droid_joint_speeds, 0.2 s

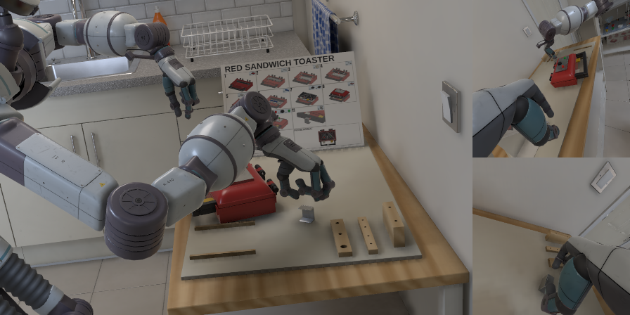R joints 87 29 -66 100 25 -102 86, 797 -89 63, 2 -2 -100, 85 -52 3, 21, tips 24 29 134, 25 87 135, 9 55 93. L joints 117 102 -92 135 95 -52 -11, 471 381 178, 0 0 -100, -74 67 0, 9, tips 22 -37 153, 23 -79 155, 8 -54 93. Torso joints 434. Base. Camera 729 -1575 754, -5 93 -35, 99 2 -11

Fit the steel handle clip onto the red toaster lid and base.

[-0.01, 0.00, 0.00, -0.02, -0.01, 0.02, -0.01, 0.82, 0.000, 0.000, 0.000, 0.000, 0.000, 0.000, 0.000, 0.000, 0.000, 0.00, 0.00, 0.00, 0.00, 0.00, 0.00, -0.01, 0.92, 0.000, 0.000, 0.000, 0.000, 0.000, 0.000, 0.000, 0.000, 0.000, 0.000, 0.000, 0.000, 0.00]
